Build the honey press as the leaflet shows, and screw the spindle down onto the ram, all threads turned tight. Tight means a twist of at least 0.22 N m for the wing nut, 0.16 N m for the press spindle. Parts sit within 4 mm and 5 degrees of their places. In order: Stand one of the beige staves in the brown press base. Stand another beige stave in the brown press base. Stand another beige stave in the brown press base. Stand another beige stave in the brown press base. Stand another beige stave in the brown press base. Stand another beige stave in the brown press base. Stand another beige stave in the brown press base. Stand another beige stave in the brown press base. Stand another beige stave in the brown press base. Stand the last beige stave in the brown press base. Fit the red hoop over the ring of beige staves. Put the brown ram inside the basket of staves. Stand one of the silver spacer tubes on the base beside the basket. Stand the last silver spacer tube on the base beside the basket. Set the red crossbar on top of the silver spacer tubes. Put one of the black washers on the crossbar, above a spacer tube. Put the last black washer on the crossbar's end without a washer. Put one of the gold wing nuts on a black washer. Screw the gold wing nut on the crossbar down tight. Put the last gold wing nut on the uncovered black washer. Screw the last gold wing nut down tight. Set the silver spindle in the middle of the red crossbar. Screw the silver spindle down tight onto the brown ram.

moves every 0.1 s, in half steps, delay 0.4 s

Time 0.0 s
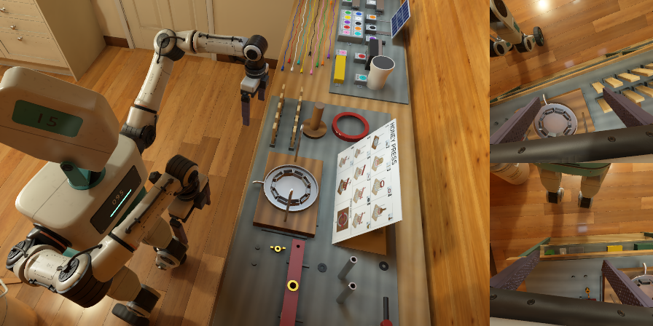C554 R465729366500600500541500591128e421673306 L509722474500600499540501592128e439668496

hold
R500494500 L500494500
R500480500e500482500 L500480500e500482500
R500464500e500464500 L500464500e500464500
R500456500e500456500 L500456500e500456500
R500458500e500458500 L500458500e500458500
R500464500e500460500 L500464500e500460502
R500478500e502474498 L500480500e498474502
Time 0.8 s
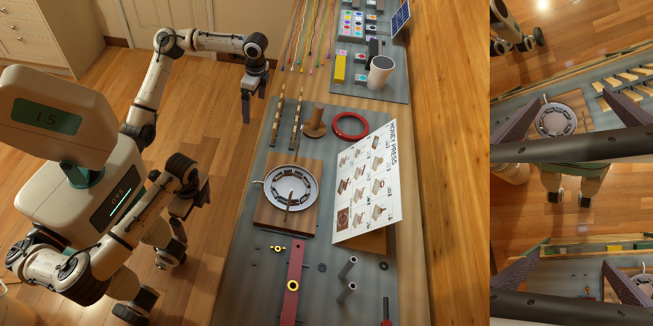C554 R465726366500600500541500591128e421671306 L509719474500600499540501592128e439667496

R500494500
L500500500
hold
hold
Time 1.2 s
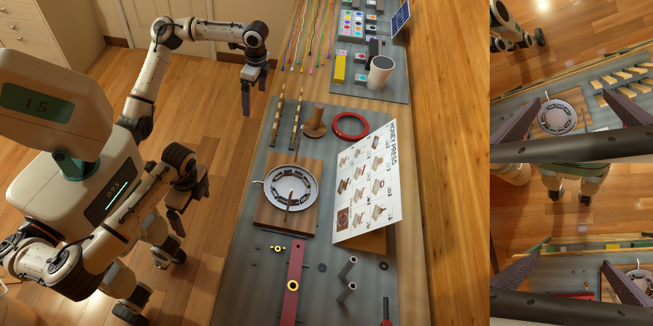C554 R465717366500600500541500591128e421662306 L509710474500600499540500592128e439657496

hold
B500500502
B500500508
B500500517
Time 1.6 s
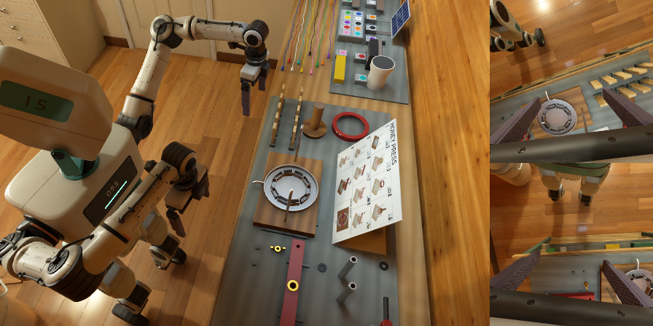C554 R465717366500600500541500591128e421661306 L509710474500600499540501592128e439656496

B500500526
L498500502 B500500534
R500500502 B500500542
B500500550
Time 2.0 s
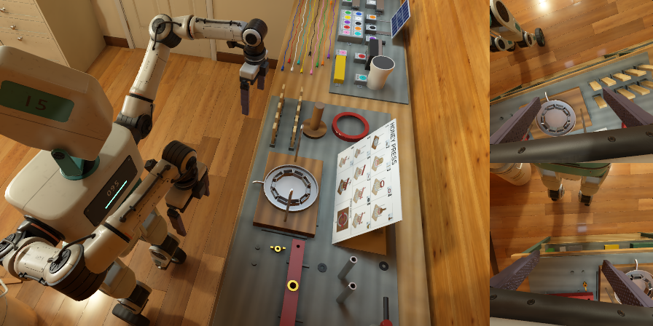C554 R465717368500600500539500592128e422661306 L508710476500600499539500592128e438656497

L498500502 B500500557
B500500562
B500500567
B500500572
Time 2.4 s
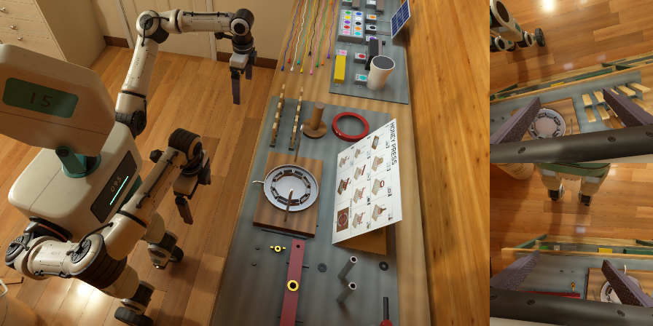C554 R468717378500600500528500596128e431661312 L497710491500600499528500596128e426656503

B500500576
B500500578
B500500579
L498500500 B500500580
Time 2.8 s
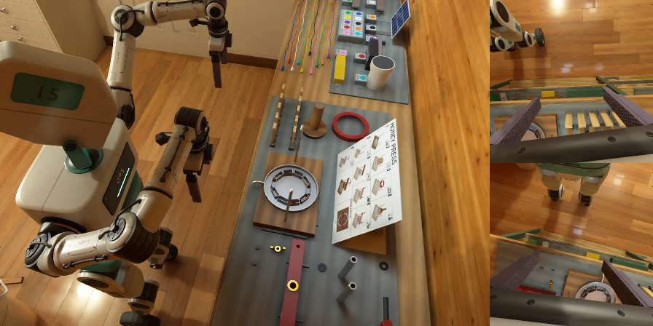C554 R468717397500600500509500600128e445661324 L475710513500600499508501600128e404656511

B500500579
B500500577
B500500575
R500500500 B500500572
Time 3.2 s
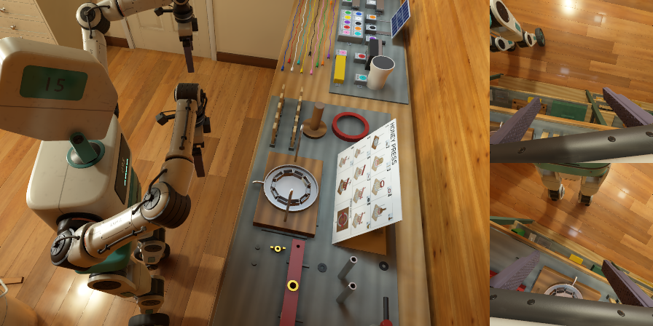C554 R465717417500600500487500599128e459661343 L447710531501600499487501599128e375656514

B500500567
B500500562
L502500500 B500500556
B500500549
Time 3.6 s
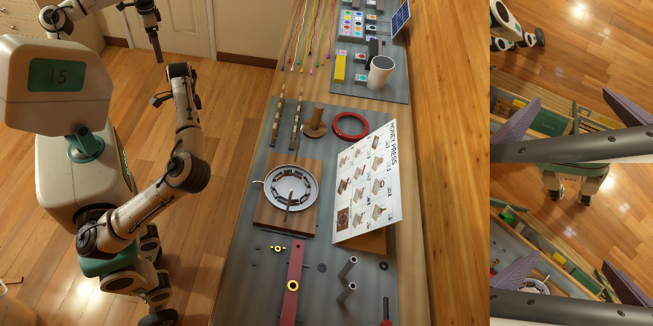C554 R455717440500600500461500592128e469661364 L407710546501600499461501592128e345656511

L502498500 B500500541
L502498500 B500500534
B500500526
B500500517
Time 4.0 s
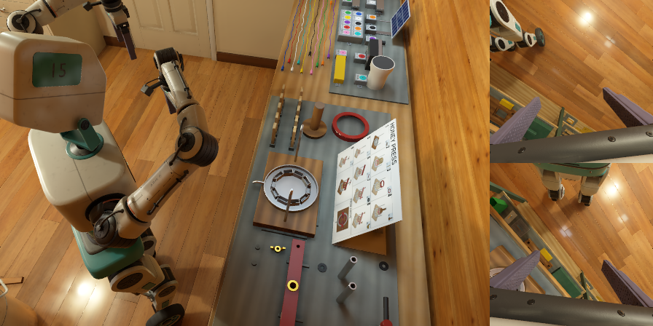C554 R445717454500600500445500583128e472661383 L378710549501600500444501583128e323656502

R502500498 L504500501 B500500507
B504500501
L502500500 B514500499
B527500500
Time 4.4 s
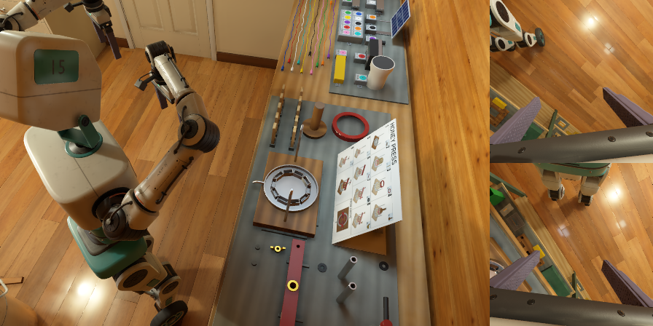C554 R438717460500600500437500578128e473661394 L363710548501600500437501577128e311656496

B539500500
B549500500
B556500500
B560500500
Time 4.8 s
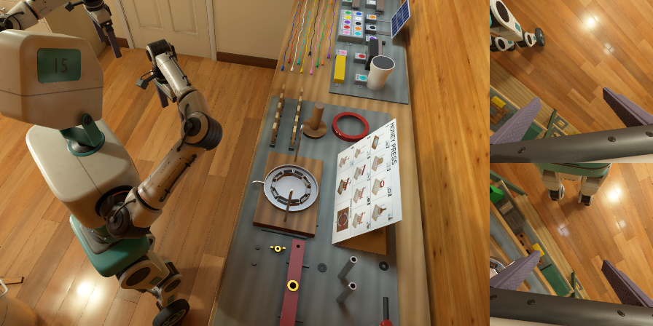C554 R441717462500600500437500577128e475661396 L365709550501600500436500577128e312656497

B562500500
B561500500
B557500500
B550500500
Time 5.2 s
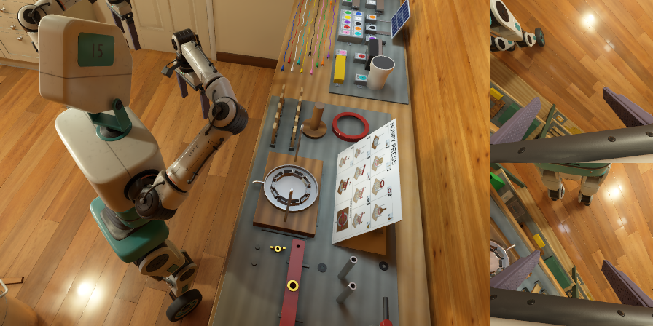C554 R459717477500600500437500577128e491661409 L383710565501600500436501577128e328656510

B542500501
R498498498 B532500500
B520500500
B508500499
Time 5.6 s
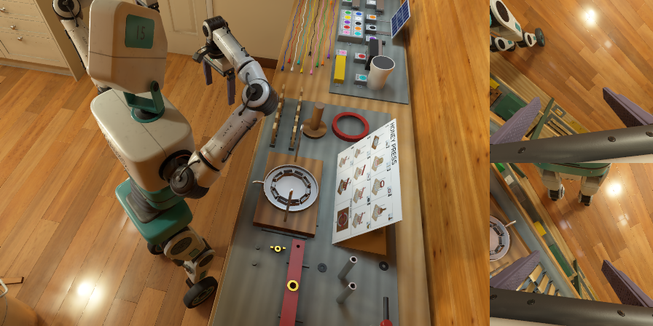C554 R480717494500600500437500577128e512661426 L403710582500600500436501577128e349656527

B500500494
B498500484
B499500473
B501500461
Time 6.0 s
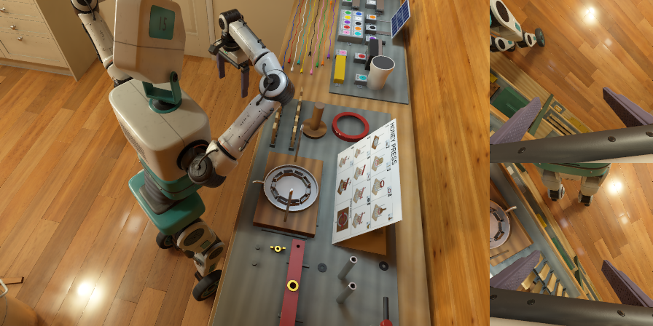C554 R489717502500600500437500577128e523661436 L413710590500600499436501577128e361656537

R504500499 L504500501 B501500451
L504500499 B501500443
B500500437
B500500431
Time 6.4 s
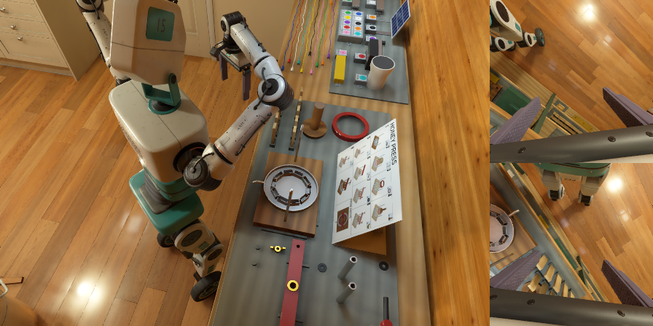C554 R492717498500600500441500581128e523661431 L422710590501600500441501581128e365656540

B500500426
B500500424
B500500424
R500500498 B500500426
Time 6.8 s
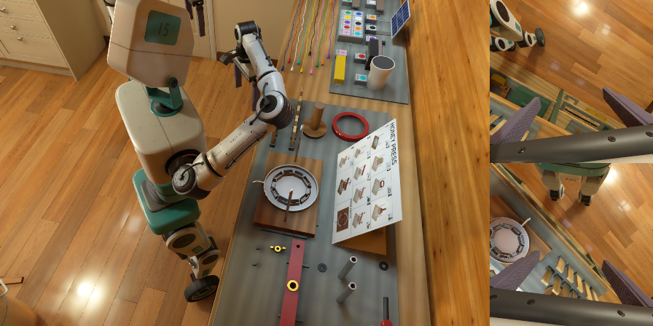C554 R504717484500600500457500590128e522661415 L451710588500600500457501590128e385656548

L500500500 B500500429
B500500434
B500500440
B500500448
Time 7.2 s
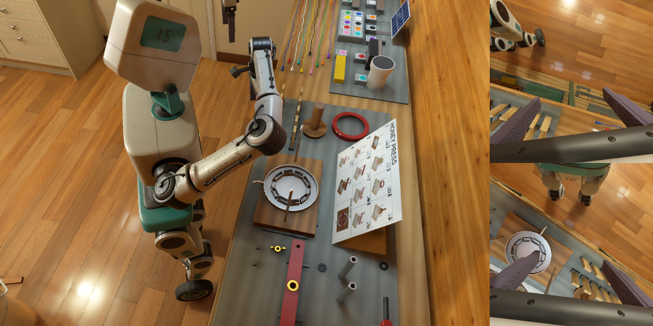C554 R513717465500600500480500598128e515661393 L487710578500600500479500598128e413656555

R500500502 B500500457
L498500502 B500500467
B500500478
R498500502 L498500502 B500500490
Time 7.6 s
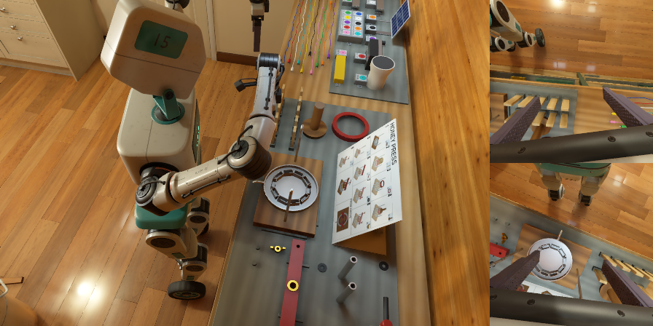C554 R518717446500600500499500600128e504661375 L514710563500600500499500600128e438656555

L497500503
hold
hold
hold
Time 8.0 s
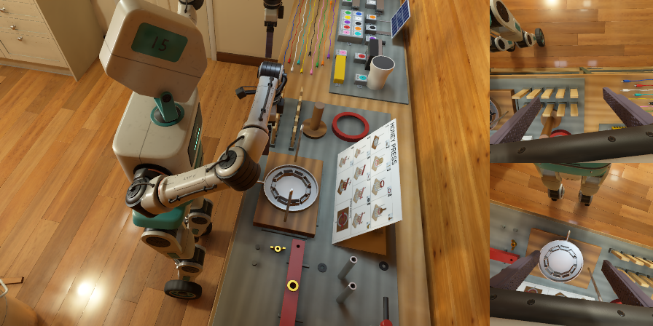C554 R519717438500600500508500600128e498661367 L525710554500600500508500600128e451656553

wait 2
L500498502502502498500
L502498502501504496500
L504496501503504493500
L509494502504506491500
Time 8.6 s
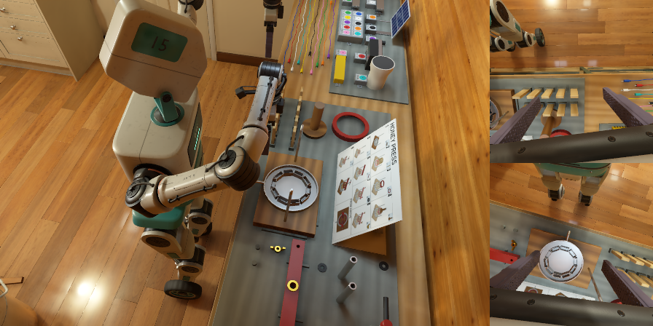C554 R519717438500600500508500600128e497661367 L525710555500600499508501600128e451656553

L511490504506508488500
L511488504507510486500
L513486503509512484500
L517482502510514481500
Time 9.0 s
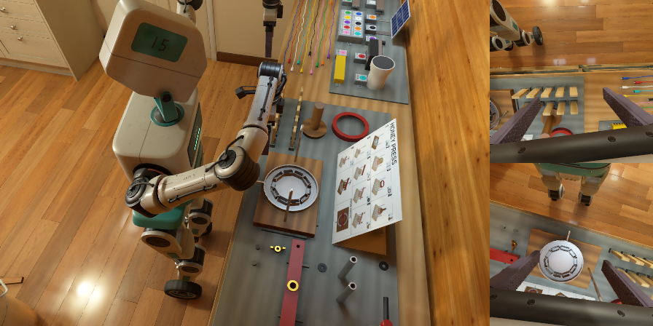C554 R519717438500600500508500600128e497661367 L525709555503600501510499600128e450657553

L519478502510516479500
L520472499511518475500
L522466499514520472500
L523462495518522469500
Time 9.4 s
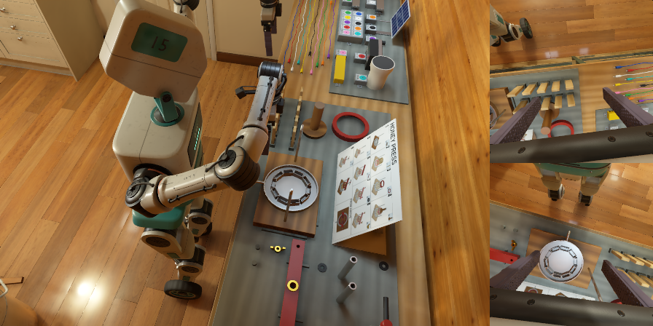C554 R519717438500600500508500600128e497661367 L528707556512599505516493598128e446658555

L526454490519524467500e465518510
L527446486521526466500e467518508
L525438482523526464500e468526511
L523428476526528459500e468534513
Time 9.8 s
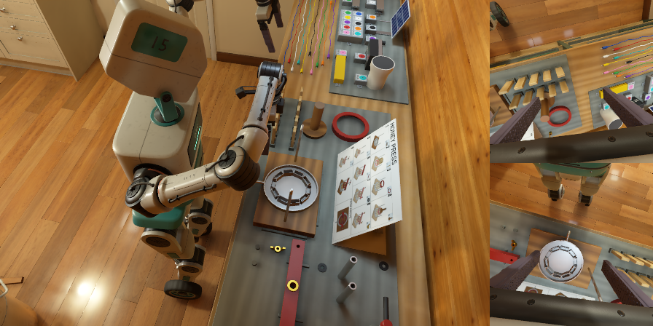C554 R519717438500600500508500600128e498661367 L532702556531595511526481595128e440661557

L524416470531528454500e470536513
L532402468539528448500e474536512
L541400474545524445500e482530510
L548412479546520449500e489518507
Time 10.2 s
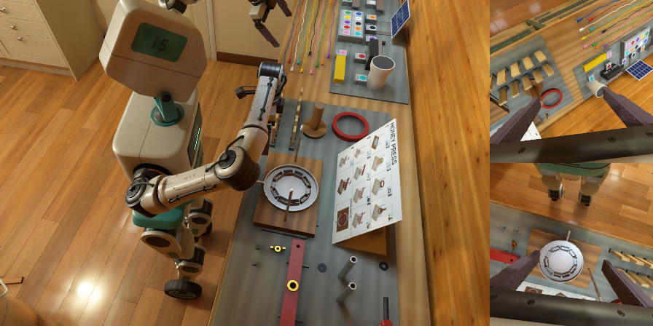C554 R519717438500600500508500600128e498661367 L538689553559579517536455582128e432666559

L550430476545518455500e497508503
L545442465545520461500e500504502
L539452446545524465500e502502502
L530464425548530467500e502502502
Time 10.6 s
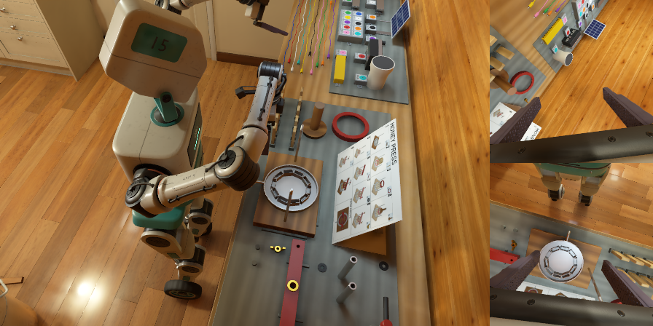C554 R519717438500600500508500600128e497661367 L546668547587544521526421556128e427673562

L520480405551536470500e502502502
L507498388552542476500e502502502
L497516378553546480500e503506503
L485524380550548478500e506516509
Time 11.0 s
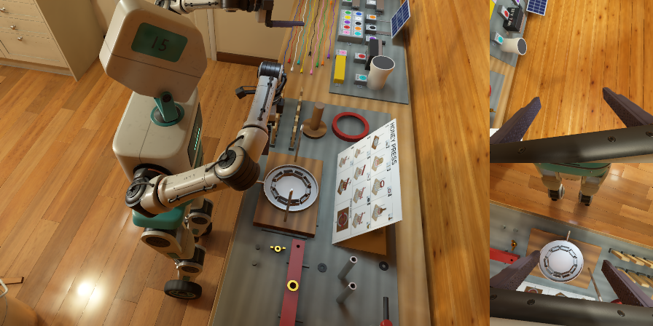C554 R519717438500600500508500600128e497661367 L556655539598509515505402521128e427674562

L476522405546550475500
L478506441540546470500
L487496470533540466500
L494500475529538465500
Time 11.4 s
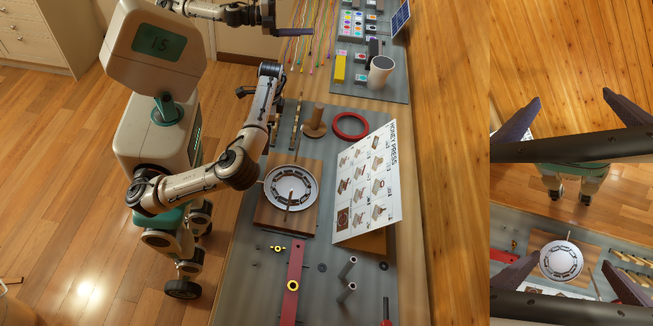C554 R519717438500600500508500600128e497661367 L558653518599490488489401487128e427674562

L498514464531536466500e568574517
L499532449534536470500e576566511
L496548437539538473500e580546502
L496562429543538472500
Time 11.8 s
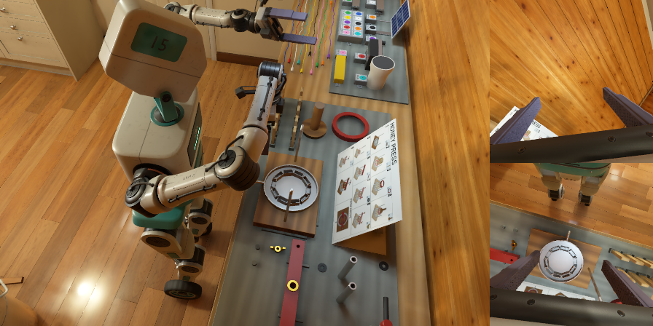C554 R519717439500600500508500600128e497661367 L554656500583480447457418463128e432687567

Re500500498 L495574423547536473500e583520487
Re500500500 L493582424552538474500e582506483
L490586430554538475500e581492476
L491596441557536479500e574482473
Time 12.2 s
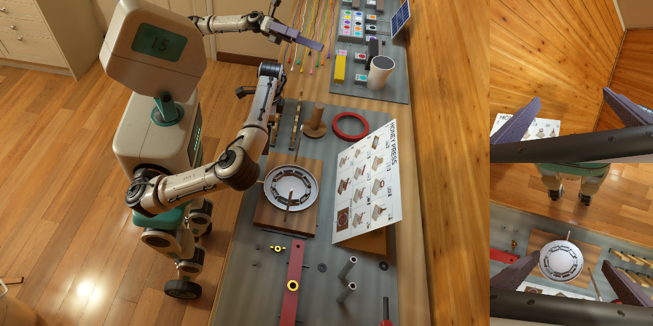C554 R519717439500600500508500600128e497661367 L554662489559481421428442461128e449701570

L490598455557536479500e567472470
L491596471559534480500e562462467
L495590489560532482500e558456464
L500580508560530486500e547452465
